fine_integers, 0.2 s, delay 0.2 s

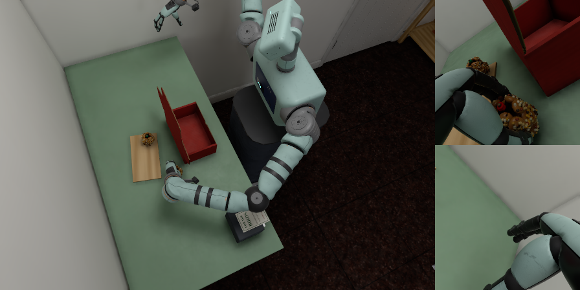R 388 -404 283, 0 0 -100, 100 0 0, 81, tips 13 -10 103, 18 89 104, 3 90 105. L 544 141 44, -22 -14 -96, -17 98 -10, 43, tips 13 -10 104, 18 -66 105, 3 -66 106. Base. Camera 607 571 1225, -21 -37 -91, -93 36 7
38786,-40445,28300,-22209,-22196,-7,8060,1260,-1032,10331,1784,8896,10429,338,8961,10529,54423,14150,4407,2271,-28908,1816,4307,1260,-1044,10443,1774,-6613,10519,275,-6608,10564,0,0,0

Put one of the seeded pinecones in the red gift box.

38780,-40458,28304,-22210,-22196,-10,8060,1258,-1031,10331,1784,8896,10429,337,8960,10529,54415,14154,5288,2268,-28901,1820,2826,1375,-2467,10241,1787,-5723,10421,321,-5976,10444,-1,-9,-1
